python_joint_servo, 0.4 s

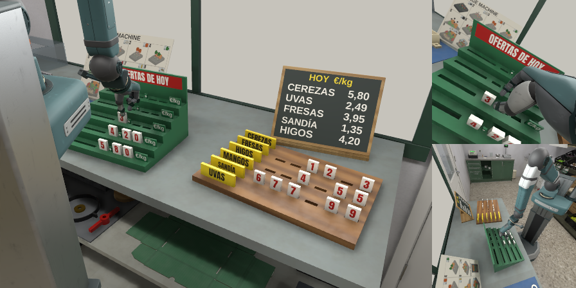R joints 9 51 127 -42 22, 544 -52 127, 20 19 -96, 89 -45 10, 9, tips 15 29 125, 16 63 125, 6 43 74. Torso joints 844. Base. Camera -441 -326 567, 87 -1 -49, 0 -100 2
arm.servo_j([0.163, 0.883, 2.214, -0.738, 0.383])
arm.gripper.move(0.009)
arm.move_thumb(0.015, 0.029, 0.125)
arm.move_index(0.016, 0.063, 0.125)
arm.move_middle(0.006, 0.043, 0.074)
torso.move(0.844)
base.move(0.000, 0.000, 0.000)

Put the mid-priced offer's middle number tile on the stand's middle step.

arm.servo_j([0.376, 0.814, 2.291, -0.673, 0.204])
arm.gripper.move(0.012)
arm.move_thumb(0.015, 0.027, 0.125)
arm.move_index(0.015, 0.066, 0.125)
